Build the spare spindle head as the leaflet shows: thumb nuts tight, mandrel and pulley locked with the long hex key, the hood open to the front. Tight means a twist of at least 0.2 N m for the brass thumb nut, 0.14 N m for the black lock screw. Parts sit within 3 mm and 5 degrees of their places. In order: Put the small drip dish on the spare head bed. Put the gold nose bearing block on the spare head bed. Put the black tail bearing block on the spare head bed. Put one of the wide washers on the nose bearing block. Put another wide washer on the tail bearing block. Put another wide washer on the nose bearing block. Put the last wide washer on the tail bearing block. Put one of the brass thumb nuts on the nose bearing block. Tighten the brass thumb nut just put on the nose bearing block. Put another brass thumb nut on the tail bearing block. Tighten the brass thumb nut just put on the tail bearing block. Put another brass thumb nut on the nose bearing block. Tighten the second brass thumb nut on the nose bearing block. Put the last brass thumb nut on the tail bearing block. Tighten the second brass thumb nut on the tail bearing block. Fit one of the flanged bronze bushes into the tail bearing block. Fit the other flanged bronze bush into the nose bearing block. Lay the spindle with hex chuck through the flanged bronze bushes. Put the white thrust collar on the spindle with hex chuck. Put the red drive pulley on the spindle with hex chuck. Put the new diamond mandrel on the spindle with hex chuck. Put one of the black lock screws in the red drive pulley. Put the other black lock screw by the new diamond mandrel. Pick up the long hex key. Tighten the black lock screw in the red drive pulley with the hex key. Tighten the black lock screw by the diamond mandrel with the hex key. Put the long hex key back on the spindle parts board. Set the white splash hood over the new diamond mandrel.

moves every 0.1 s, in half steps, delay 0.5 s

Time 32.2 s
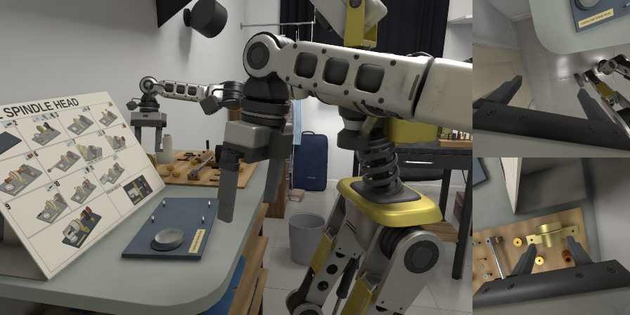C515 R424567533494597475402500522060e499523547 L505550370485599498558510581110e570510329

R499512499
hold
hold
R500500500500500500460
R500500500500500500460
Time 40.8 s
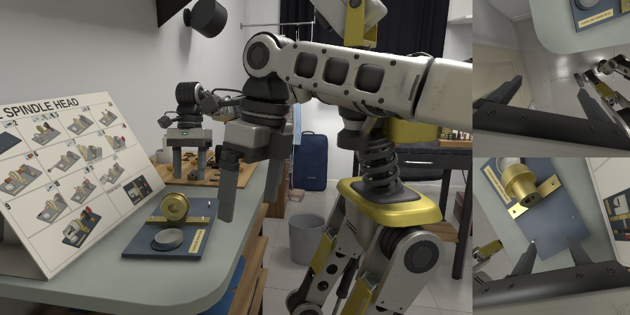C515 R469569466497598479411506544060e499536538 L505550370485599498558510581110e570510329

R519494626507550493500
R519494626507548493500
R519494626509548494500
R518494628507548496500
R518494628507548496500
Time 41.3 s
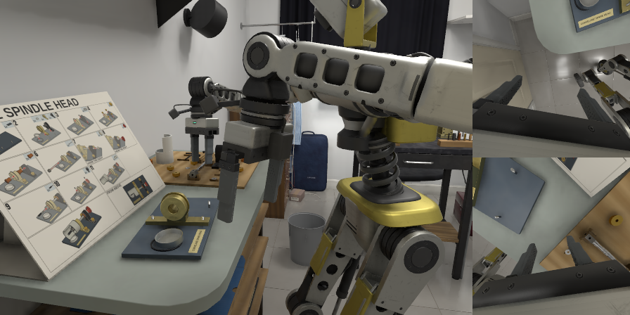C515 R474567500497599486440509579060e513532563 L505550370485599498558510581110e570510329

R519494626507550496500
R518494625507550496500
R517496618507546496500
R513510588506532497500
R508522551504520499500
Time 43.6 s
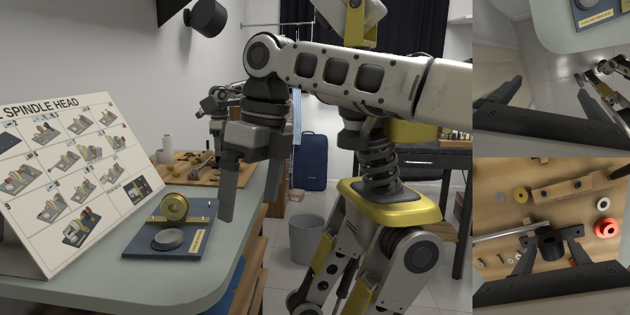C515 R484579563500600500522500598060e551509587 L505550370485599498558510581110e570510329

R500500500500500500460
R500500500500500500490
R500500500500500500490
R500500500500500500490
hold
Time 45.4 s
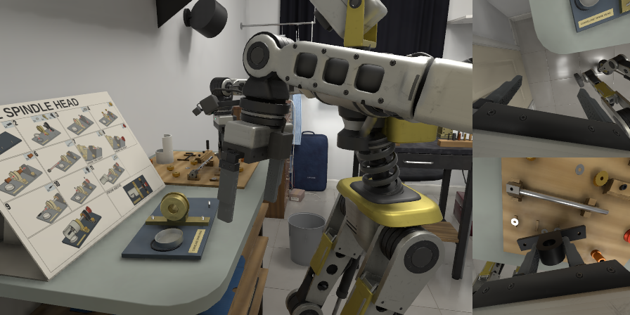C515 R489569532500600500473500596044e541518584 L505550370485599498558510581110e570510329

R461470385499446501500e412438412
R452470388499448501500e424448404
R447470387499448501500e435458396
R445472389497448500500e448460395
R445486394497450500500e459468395
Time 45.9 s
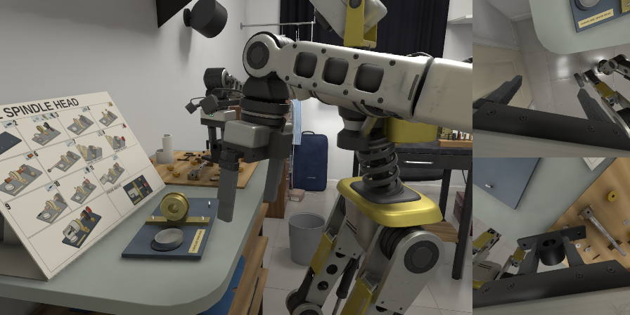C515 R486561500500600501428500570044e514526566 L505550370485599498558510581110e570510329

R451510406499454501500
R467548437499468501500
R482576470499486501500
R493580493497496500500
R499564499
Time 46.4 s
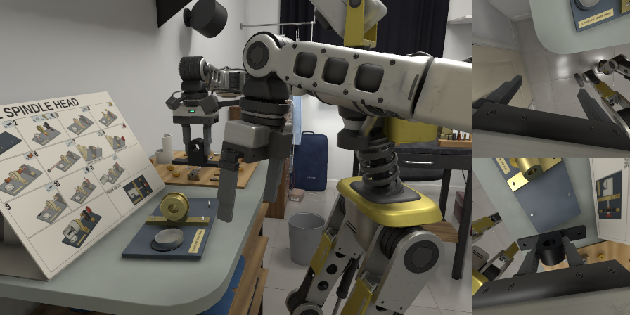C515 R473554470500600500404500528044e494513540 L505550370485599498558510581110e570510329

R500536500
hold
hold
hold
hold
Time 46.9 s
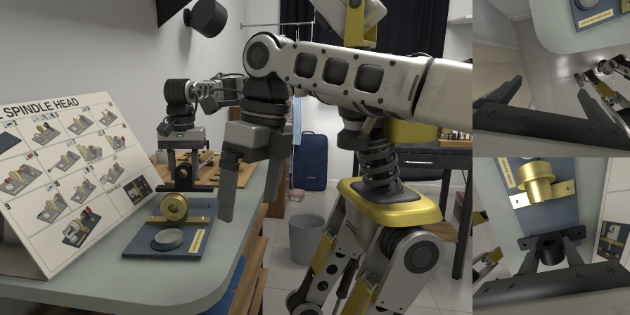C515 R467569458500600500400500508044e491517526 L505550370485599498558510581110e570510329

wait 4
R500500500
R501506501
R501510501
R500508500
R500506500503500500500
R500504500
R500502500500500500500
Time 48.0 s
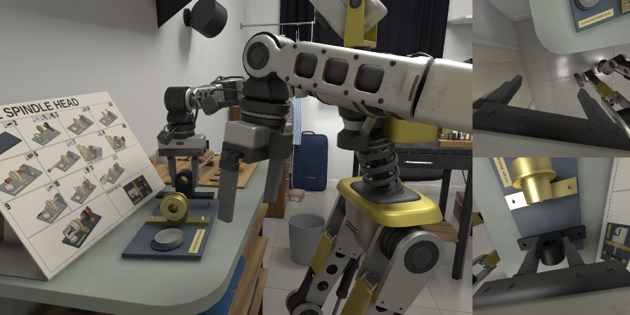C515 R467572458500600499400500508044e491519526 L505550370485599498558510581110e570510329

R500502500
R500504500
R500508500
R500508500
R500508500
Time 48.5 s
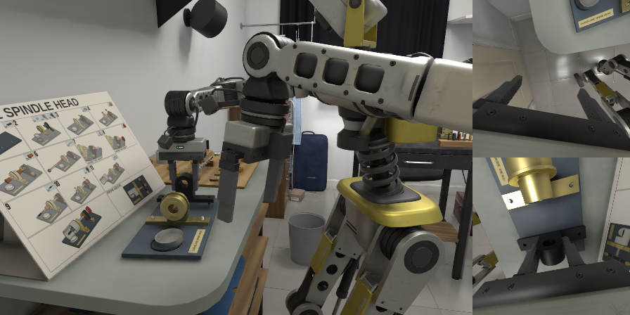C515 R467574458500600501400500508044e491520526 L505550370485599498558510581110e570510329

R500508500
R501508499
R500508500
R500508500
R500506500
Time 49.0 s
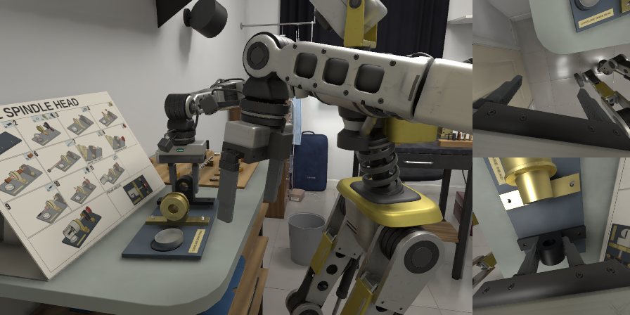C515 R467576458500600500400500508044e491521526 L505550370485599498558510581110e570510329

hold
hold
R503500500
hold
R503500500
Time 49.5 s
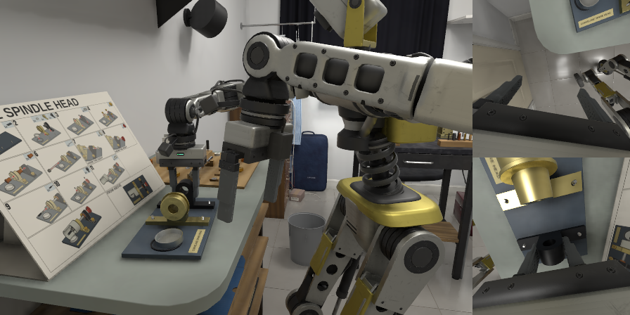C515 R467579458500600500400500508044e492522526 L505550370485599498558510581110e570510329

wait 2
R503502500500500500516
hold
R500500500
hold
R499484501
R500456500
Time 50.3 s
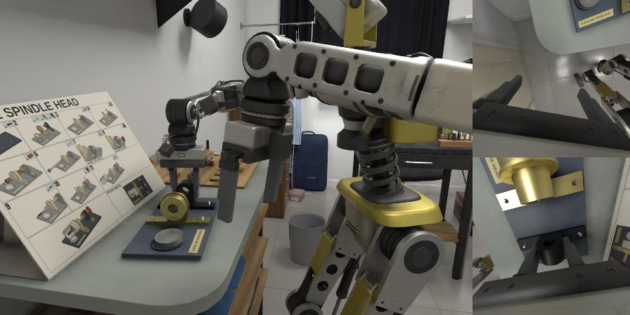C515 R467579458500600500400500508044e492523526 L505550370485599498558510581110e570510329

R504434513500512500500
R509428536500532500500
R513448560500552500500
R519478574500566500500
R521502582501574499474
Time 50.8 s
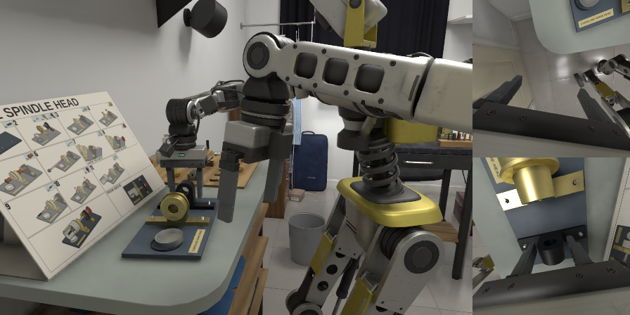C515 R467578458500600500400500508060e492522526 L505550370485599498558510581110e570510329

R521512585501578499500
R523514584500578500500
R523512584500576500500
R521510585500576500500
R521510585500578500500
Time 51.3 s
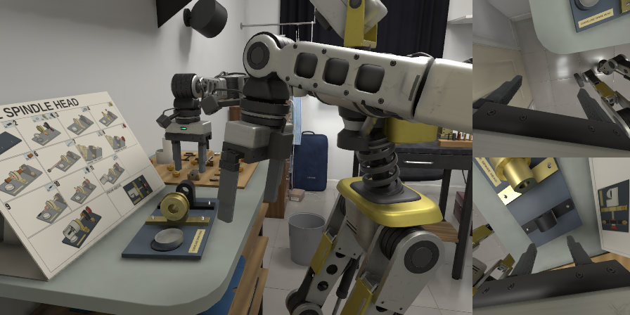C515 R470565469499600500409499541060e494516537 L505550370485599498558510581110e570510329

R523512584500578500500
R523512584501576499500
R519518571501564499500
R512528550500544500500
R505528526500524500500
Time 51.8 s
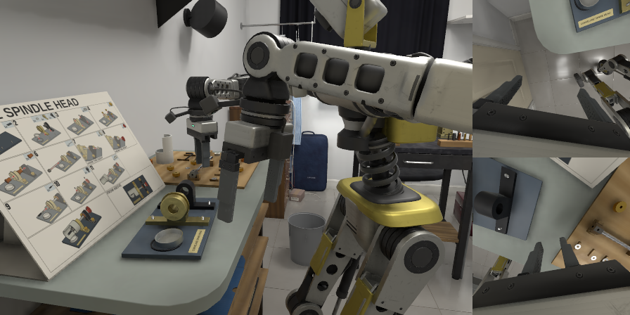C515 R476567492499600500458500591034e505518558 L505550370485599498558510581110e570510329

R503514509
R501504501500502500500
R500500500
hold
hold
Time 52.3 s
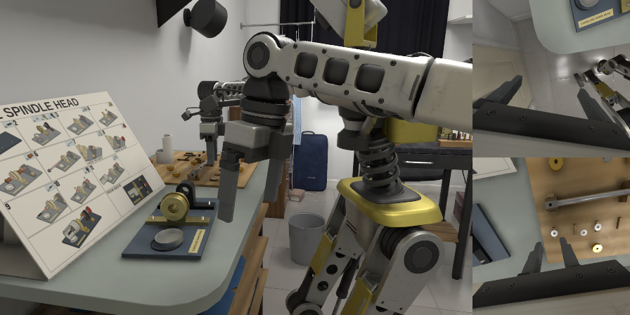C515 R481572511499600500517500598034e519519572 L505550370485599498558510581110e570510329

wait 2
R500520500
R501540499
R501550499
R501546499
R500536500
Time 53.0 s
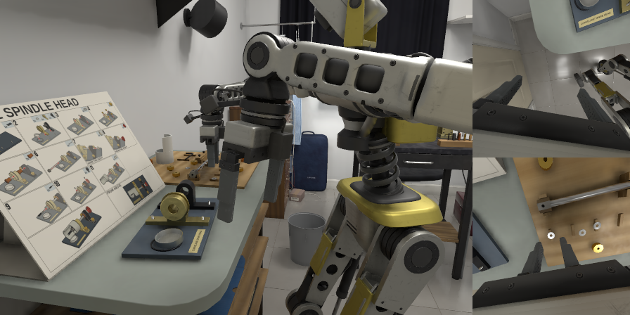C515 R481574512500600500522500598034e520519573 L505550370485599498558510581110e570510329

R500524500
R500512500
R500504500
hold
R500500500500500500481
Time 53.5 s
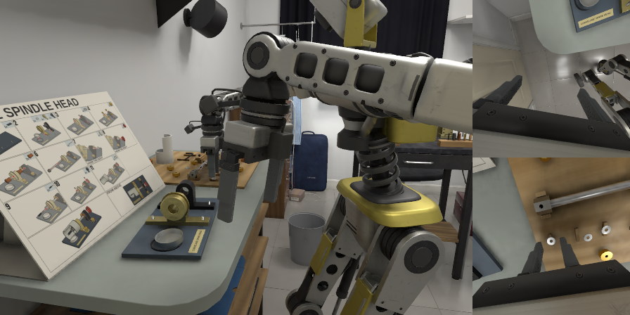C515 R481583512500600500522500598034e520522573 L505550370485599498558510581110e570510329

hold
hold
R500500500500500500496
hold
hold
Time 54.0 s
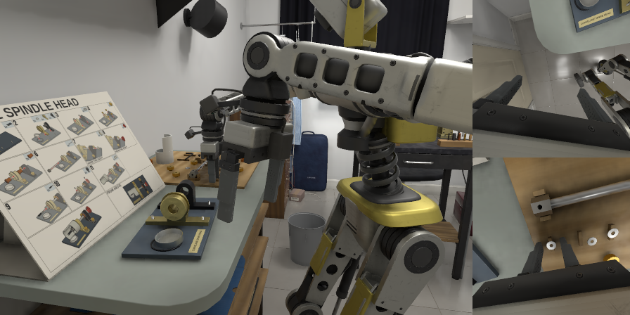C515 R481587512499600500522500598034e520524573 L505550370485599498558510581110e570510329

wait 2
R500472500e497486500
R499444493e493478498
R485434464500502500500e468482478
R471444430501504499500e437494447
R459460406501504499500e423500427
R458472396500504500500e424502413
R456478395499506501500e432498410
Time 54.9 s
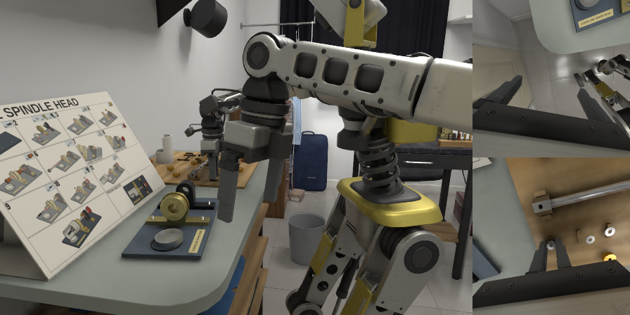C515 R481585512500600500522500598017e520523573 L505550370485599498558510581110e570510329

R455478393499506501500
R455478393
R456478395499504501500
R456478395499506501500
R456478395500506503500
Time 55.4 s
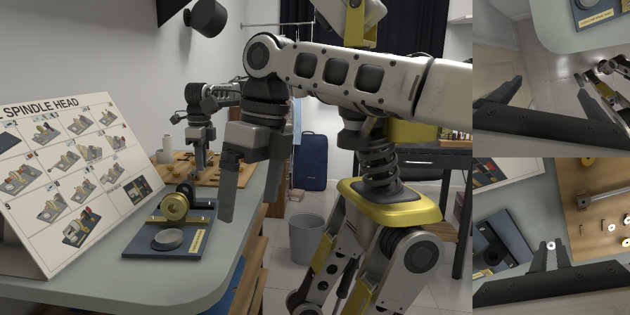C515 R473571491500600501525499597017e505520558 L505550370485599498558510581110e570510329

R455478393500504503500
R455482396499504501500
R459502403499504501500
R464528417500504503500
R475558449
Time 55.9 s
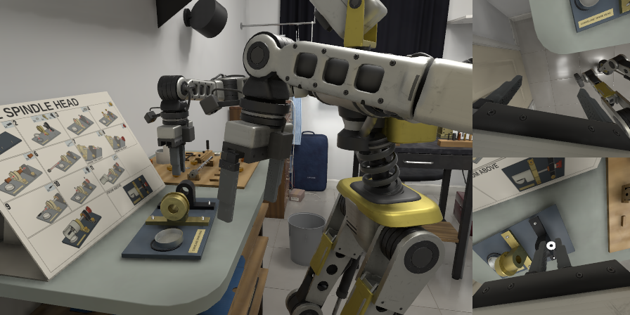C515 R462566466500600500529500596017e492518531 L505550370485599498558510581110e570510329

R488580479
R494578497
R499558501
R500532500500500500500
hold
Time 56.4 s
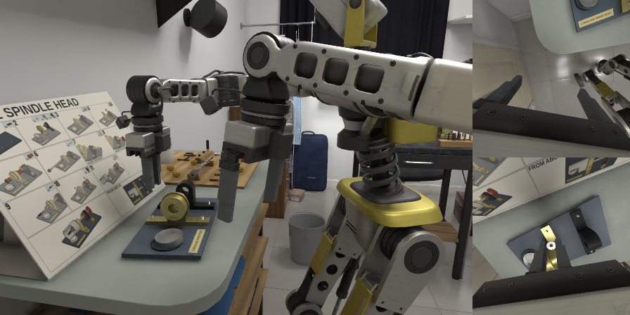C515 R451566438500600501533499594017e491514499 L505550370485599498558510581110e570510329

hold
hold
hold
hold
hold
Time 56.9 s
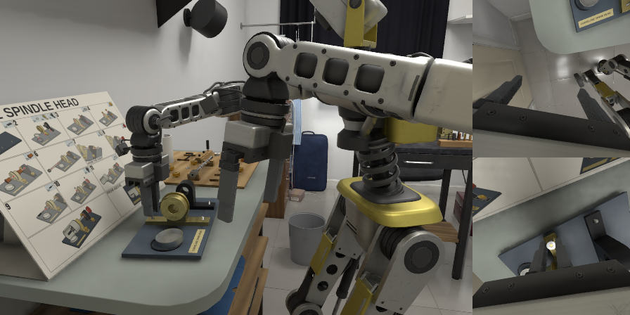C515 R450581436499600500533500594017e493522494 L505550370485599498558510581110e570510329

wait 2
R499502501
R500506503
R501510501
R500508500
R501506499
R501504499
R500504500
R500506500
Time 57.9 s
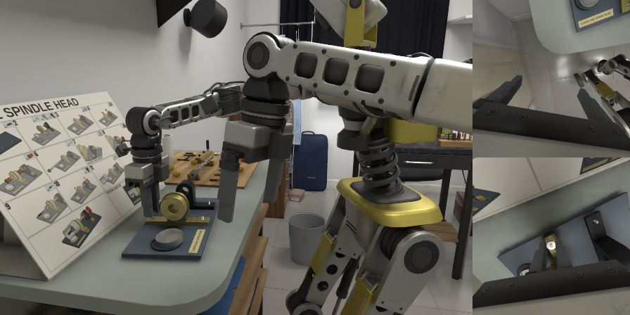C515 R450581437499600501533500594017e493522494 L505550370485599498558510581110e570510329

R500506500
R500506500
hold
R501504501
R500504500
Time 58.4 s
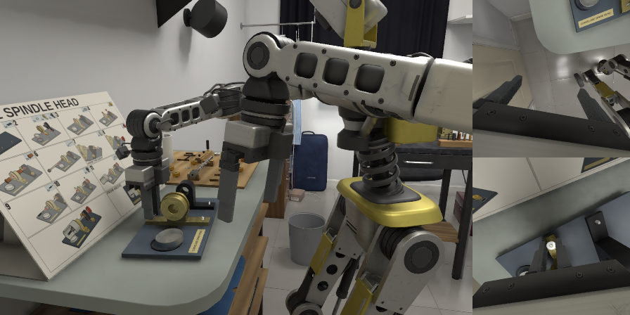C515 R450583437499600501533500594017e493523494 L505550370485599498558510581110e570510329

hold
hold
R499504501500500500511
hold
hold
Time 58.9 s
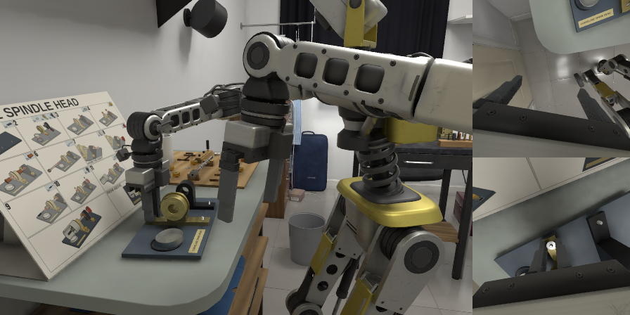C515 R450584437499600500533500594017e493523494 L505550370485599498558510581110e570510329

hold
R501500501
R501478501
R500448500
R500414503500502500500
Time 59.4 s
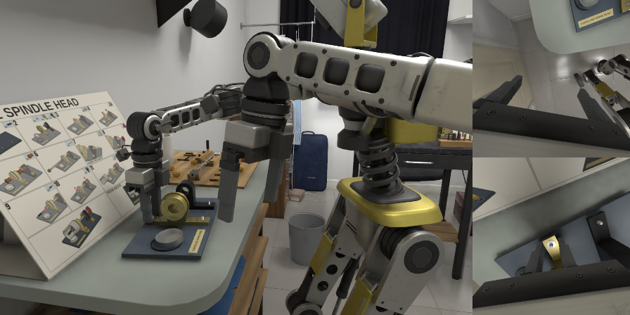C515 R450584437499600500533500594028e493523494 L505550370485599498558510581110e570510329

R504396510500504500505
R516410540499518499500
R530440574499532499500
R540476598500542500500
R544502605500546500500
R546518608500548497500
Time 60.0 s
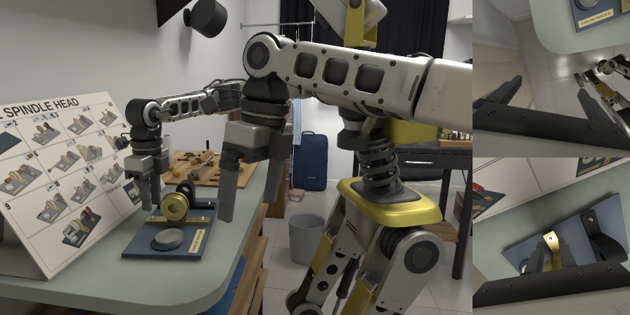C515 R450577437499600500533500594028e492519496 L505550370485599498558510581110e570510329

R546520611500550497500
R546520611500550497500
R548518610500550497500
R546518608501548499500
R546520608501548499500
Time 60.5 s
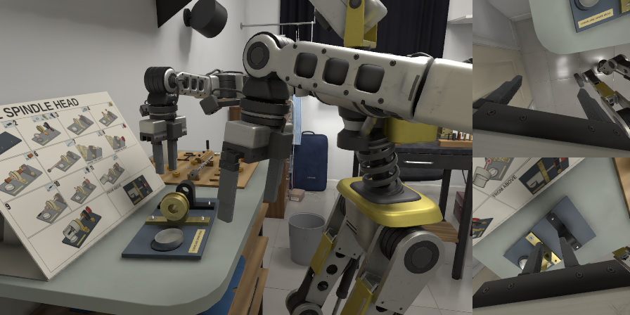C515 R457560453498600500555501583033e490515520 L505550370485599498558510581110e570510329

R545520610500550497500
R546518611499550499500
R546518611500548500500
R546516608501548499500
R544516605501546499500
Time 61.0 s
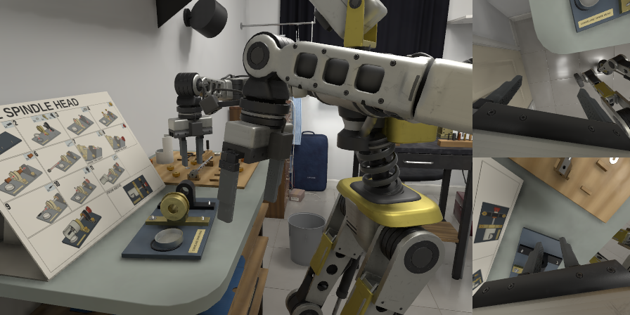C515 R470565485499600500588501547033e500519550 L505550370485599498558510581110e570510329

R542516601501544499500
R531524575500534500500
R518532541500520500500
R507524516
R501510504
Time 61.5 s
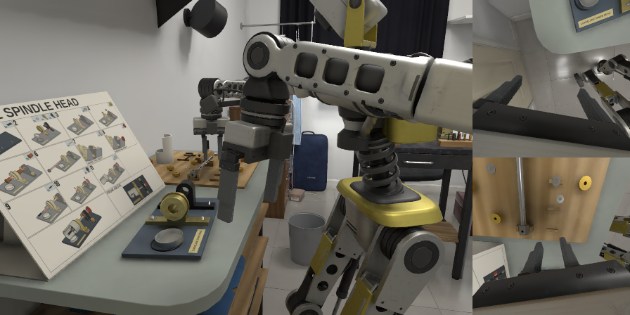C515 R482570514499600500600501504033e522519574 L505550370485599498558510581110e570510329

hold
hold
R500500500
hold
hold
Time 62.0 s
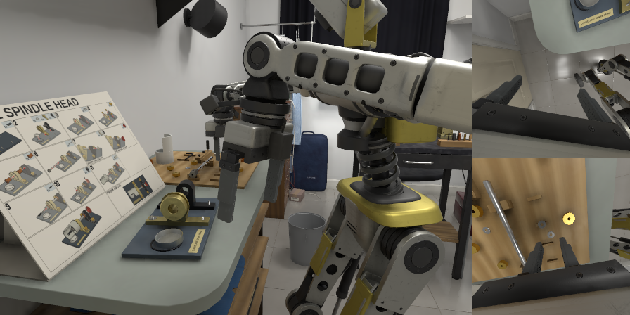C515 R489576531500600500598500478033e538515583 L505550370485599498558510581110e570510329

R499520499
R497540497
R499550499
R500546500
R500536500
R500524500
R500512500
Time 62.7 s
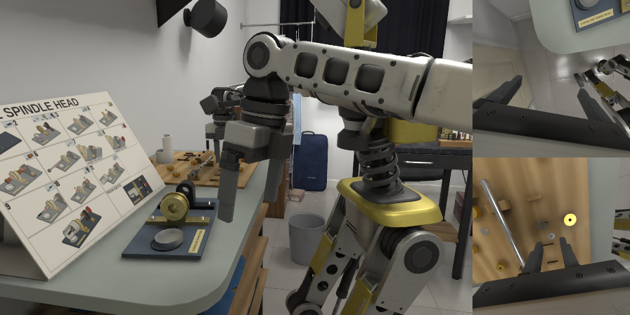C515 R489579531500600500598500478033e538516583 L505550370485599498558510581110e570510329

hold
hold
R500506500500500500481
hold
hold
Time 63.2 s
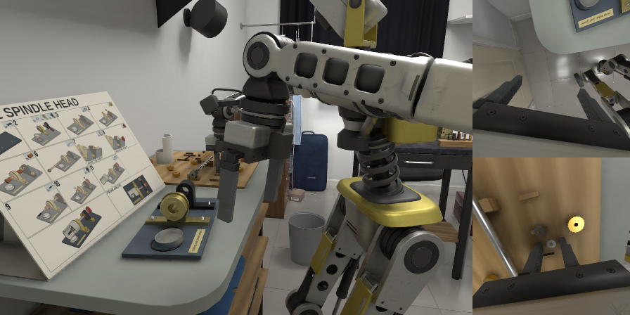C515 R489587531500600500598500478033e537519582 L505550370485599498558510581110e570510329

hold
R500506500500500500496
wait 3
R500476500
R499448490500494500500
R495442452500472500500
R493460409500446500500e428512464
R489480385500436500500
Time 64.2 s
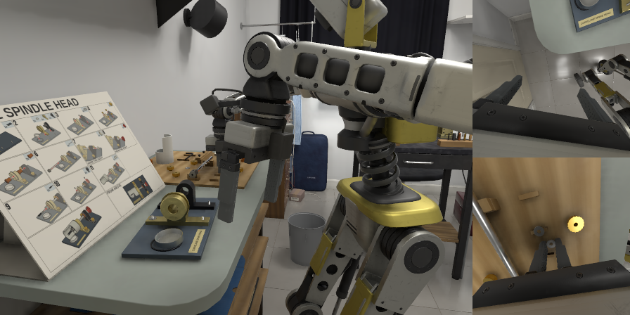C515 R489587530500600500598500478017e537519582 L505550370485599498558510581110e570510329

R488492381500438500500
R489498388500450500500
R490498398500462500500
R491498411500472500500
R493500418500480500500
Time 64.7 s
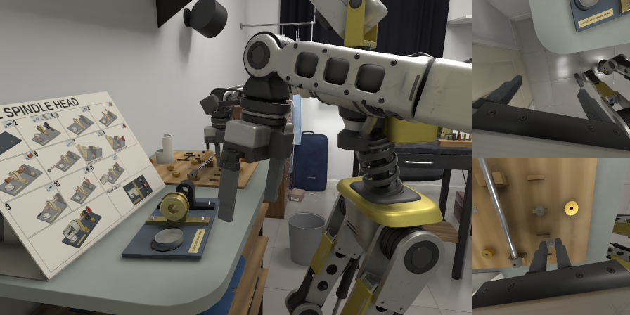C515 R488578521500600500600500499017e530519579 L505550370485599498558510581110e570510329

R492500405499488501500
R490498387499492501500e444506402
R488498378500498500500
R488500384500506500500
R493514415
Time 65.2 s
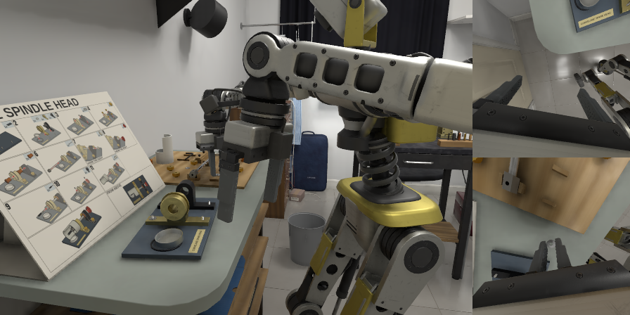C515 R485577494500600500592500539017e508525560 L505550370485599498558510581110e570510329

R497524450499504501500
R497520480
R500508494
hold
hold
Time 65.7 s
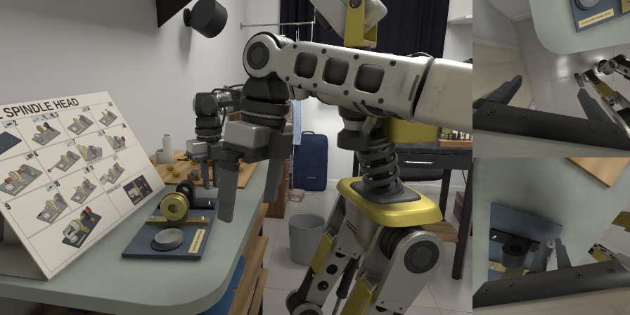C515 R483576466500600501589499546017e494527534 L505550370485599498558510581110e570510329

hold
hold
hold
hold
hold
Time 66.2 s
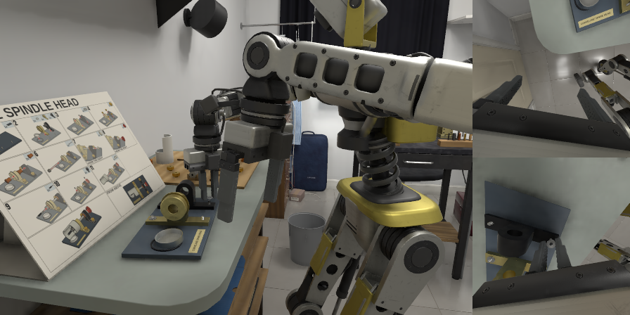C515 R482580457500600500590500543017e493529528 L505550370485599498558510581110e570510329

R500502500
R500508500
R499510501
R499508499
R499506499
R500506500499500499500
R500506500
R500506500
R500510500
R500512500
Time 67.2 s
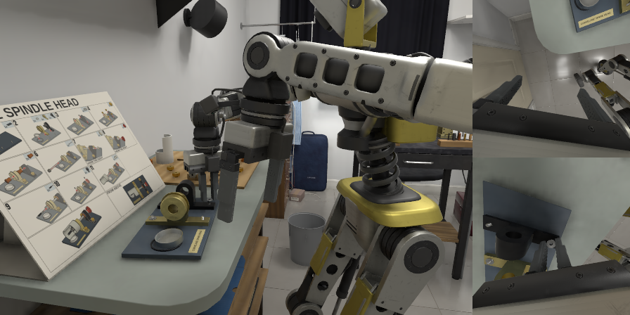C515 R482581457500600501590500543017e494530528 L505550370485599498558510581110e570510329

R501510501
hold
hold
R500504500
R500500500
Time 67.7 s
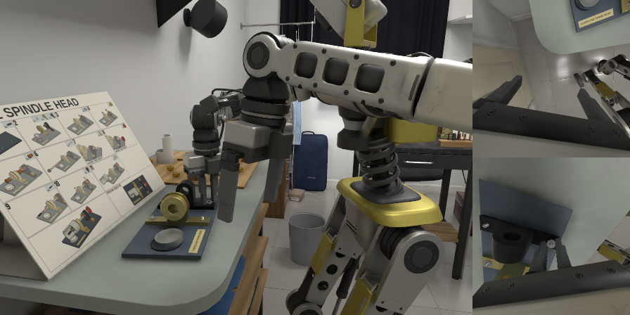C515 R482583457500600500590500543017e494531528 L505550370485599498558510581110e570510329

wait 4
R500500500500500500511
hold
hold
hold
R500486503
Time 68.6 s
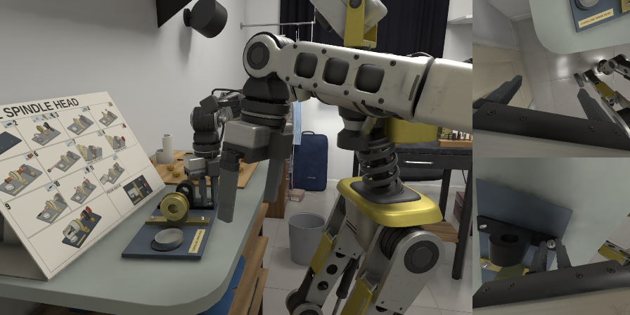C515 R482584457500600500590500543017e494531528 L505550370485599498558510581110e570510329

R501458507500498500500
R502448534500490500505
R503462578500476500500
R505478612500466500500
R508486620500462500500
R509490622500460500500
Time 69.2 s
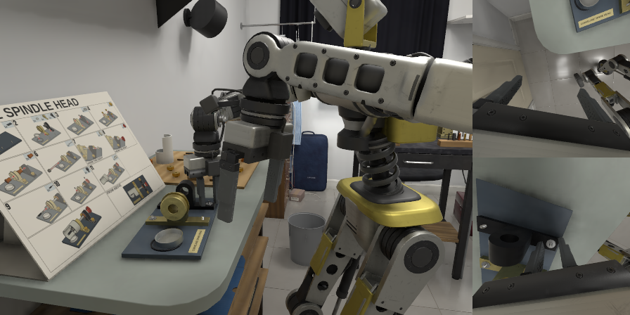C515 R482584457500600500590500543028e494531528 L505550370485599498558510581110e570510329

R509494622501460499500
R508492623501462499500
R507492622500462500500
R508492620500460500500
R509492622503460500500
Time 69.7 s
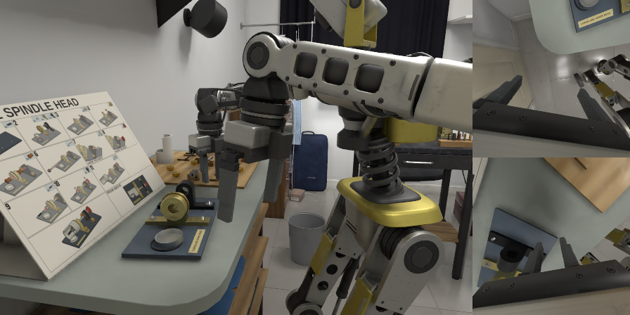C515 R483574478500600500578501562033e500525548 L505550370485599498558510581110e570510329

R509492622503462500500
R508492620500462500500
R506500601500468500500
R505516565501478499500
R501522533501488499500
